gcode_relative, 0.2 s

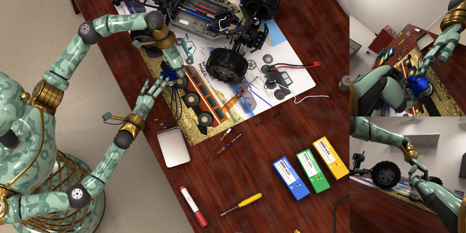R 340 322 769, -21 73 -65, 54 64 54, 25, tips 46 87 63, 23 121 81, 4 128 86. L 410 400 816, 1 0 -100, -86 51 -1, 5, tips 14 -27 90, 15 -52 91, 5 -37 62. Camera 682 -334 2443, -13 34 -93, 95 31 -2

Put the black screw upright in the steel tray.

T1 G91 G1 X-0.3 Y-0.3 Z0.0 A0.0 B0.0 C0.0 S9.8
T1 M100 (middle) -0.1 1.6 -0.6
T2 M100 (index) 0.0 -0.1 0.9
